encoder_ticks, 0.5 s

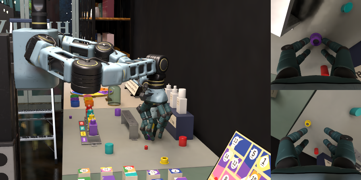R joints 66 61 -67 101 -101 94 85, 481 -298 147, 1 1 -100, -68 74 0, 41, tips 18 -29 131, 19 29 131, -19 29 131, -19 -29 131. L joints 84 -11 -122 45 -71 60 89, 531 -65 19, 4 -6 -100, 81 58 0, 30, tips 18 23 131, 19 -23 131, -19 -23 131, -19 23 131. Torso joints 797. Base. Camera 171 -1573 523, 18 97 -19, 98 -18 2
2803,2738,1287,3199,901,3113,3019,41,18,-29,131,19,29,131,-19,29,131,-19,-29,131,3004,1919,662,2557,1236,2730,3059,30,18,23,131,19,-23,131,-19,-23,131,-19,23,131,797,0,0,2048

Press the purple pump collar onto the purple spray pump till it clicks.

2803,2738,1287,3198,901,3113,3019,41,18,-29,131,19,29,131,-19,30,131,-19,-30,131,3002,1917,662,2552,1236,2730,3057,27,18,22,131,19,-22,131,-19,-14,131,-19,14,131,797,0,0,2048
